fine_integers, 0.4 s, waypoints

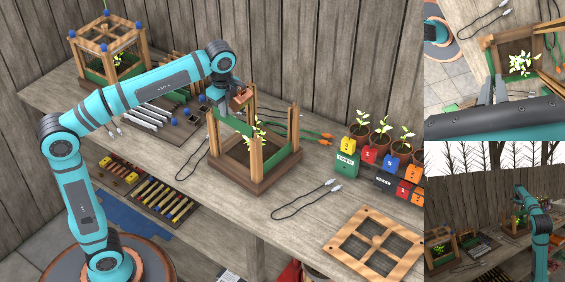R 516 -274 1146, 0 0 -100, 100 -7 0, 7. Base. Camera -479 -1197 2298, 51 52 -69, 65 -76 -9
51613,-27395,114554,22995,21387,20,676,0,0,0

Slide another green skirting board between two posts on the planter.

51615,-27373,107099,23010,21401,18,2277,-15,-13,0
